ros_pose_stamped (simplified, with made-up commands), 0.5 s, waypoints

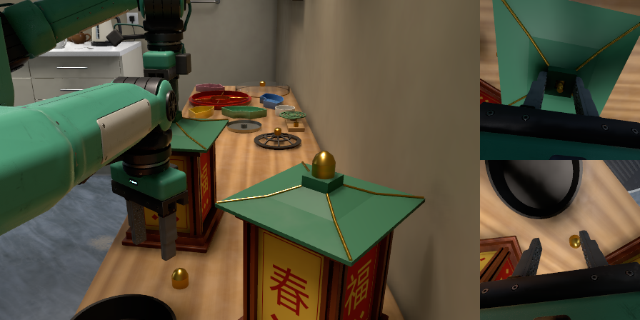R 459 -135 129, 0 1 -100, -77 64 1, 56. L 453 132 256, 0 0 -100, 18 98 0, 38. Base. Camera 582 -688 472, 1 93 -36, 100 -1 0
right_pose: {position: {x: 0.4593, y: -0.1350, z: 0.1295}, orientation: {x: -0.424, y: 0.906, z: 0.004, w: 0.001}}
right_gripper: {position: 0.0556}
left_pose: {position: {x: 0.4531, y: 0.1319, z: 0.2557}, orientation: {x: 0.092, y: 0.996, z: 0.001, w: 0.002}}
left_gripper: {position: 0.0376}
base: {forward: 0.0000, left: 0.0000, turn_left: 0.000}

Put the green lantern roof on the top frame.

right_pose: {position: {x: 0.4592, y: -0.1350, z: 0.1295}, orientation: {x: -0.424, y: 0.906, z: 0.004, w: 0.001}}
left_pose: {position: {x: 0.4533, y: 0.1317, z: 0.2559}, orientation: {x: 0.092, y: 0.996, z: 0.001, w: 0.002}}
left_gripper: {position: 0.0596}
base: {forward: -0.0001, left: 0.0000, turn_left: 0.000}
